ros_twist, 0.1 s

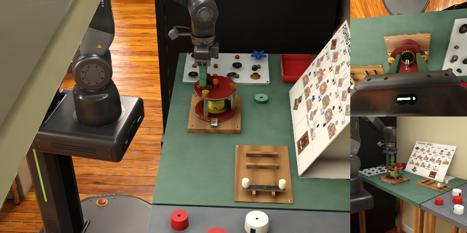R 388 69 128, -1 0 -100, -18 98 0, 40. Base. Camera 729 -1367 1041, -24 78 -58, 96 26 -4

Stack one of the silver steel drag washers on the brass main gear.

twist: {linear: {x: -0.162, y: 0.114, z: 0.052}, angular: {x: -0.05, y: -0.06, z: 0.36}}
gripper: {position: 0.047}
cmd_vel: {linear: {x: 0.000, y: 0.000}, angular: {z: 0.00}}
